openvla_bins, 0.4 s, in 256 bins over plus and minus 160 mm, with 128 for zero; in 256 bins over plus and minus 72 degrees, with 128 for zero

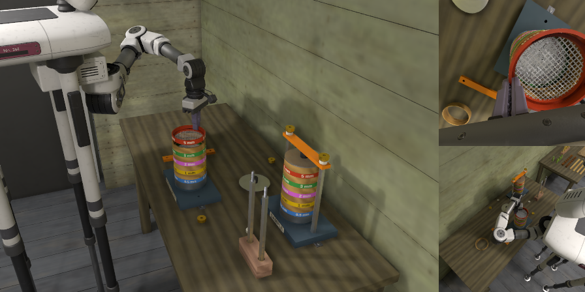R -86 -75 1507, 0 87 49, -47 43 -77, 2. Base. Camera 1673, 0 -87 -49

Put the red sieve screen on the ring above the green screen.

129 136 132 128 131 130 0 128 128 128
